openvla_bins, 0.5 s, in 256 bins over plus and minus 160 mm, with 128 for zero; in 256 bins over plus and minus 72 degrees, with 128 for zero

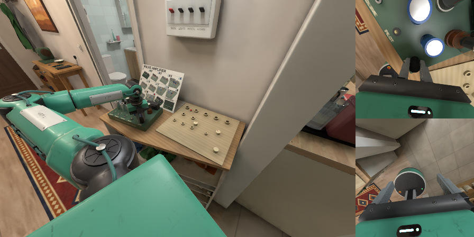R 508 192 258, 0 77 64, 62 50 -60, 110. L -230 6 752, 1 76 64, 88 -32 37, 24. Base. Head 52 40. Camera 563, 0 -77 -64

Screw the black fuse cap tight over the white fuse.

128 128 128 128 128 128 255 128 128 128 128 199 189 0 128 128 128 128 128
